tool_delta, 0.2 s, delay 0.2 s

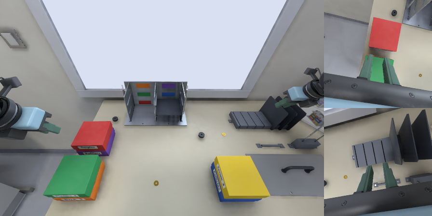R 540 394 427, -1 91 42, 100 1 1, 24. L -344 325 240, 0 93 38, 100 0 -1, 24. Base. Head 0 44. Camera 592, 0 70 72, 100 0 0

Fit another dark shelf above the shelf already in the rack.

R500499499500500500500 L499499500500500500500 B512465498 E499500
